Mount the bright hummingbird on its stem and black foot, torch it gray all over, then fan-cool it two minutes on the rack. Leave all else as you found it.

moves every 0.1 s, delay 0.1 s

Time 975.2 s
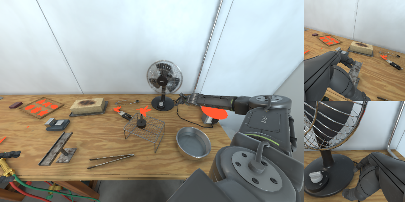C538 R544628406443579524539500592029t513510604i512568606m505536562r492534555l482533550e595563315 L385595284558567547563500423078t513506604i520415605m505416606r492466555l482467550e382566170 E464538

hold
hold
hold
hold
hold
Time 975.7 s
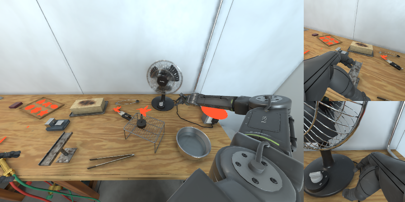C538 R544628406443579524539500592029t513510604i512568606m505536562r492534555l482533550e595563315 L385595284558567547563500423078t513506604i520415605m505416606r492466555l482467550e382566170 E464538

hold
hold
hold
hold
hold
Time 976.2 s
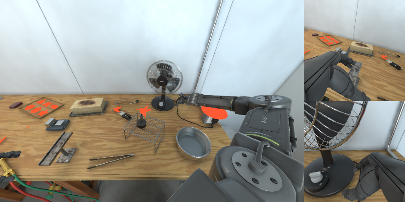C538 R544628406443579524539500592029t513510604i512568606m505536562r492534555l482533550e595563315 L385595284558567547563500423078t513506604i520415605m505416606r492466555l482467550e382566170 E464538

hold
hold
hold
hold
hold
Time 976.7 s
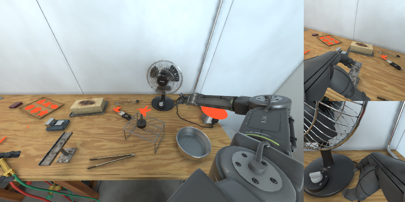C538 R544628406443579524539500592029t513510604i512568606m505536562r492534555l482533550e595563315 L385595284558567547563500423078t513506604i520415605m505416606r492466555l482467550e382566170 E464538

hold
hold
hold
hold
hold
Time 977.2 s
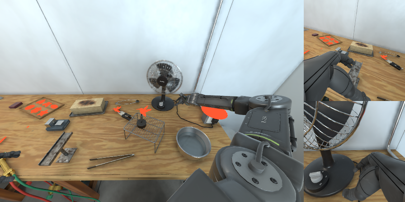C538 R544628406443579524539500592029t513510604i512568606m505536562r492534555l482533550e595563315 L385595284558567547563500423078t513506604i520415605m505416606r492466555l482467550e382566170 E464538

hold
hold
hold
hold
hold
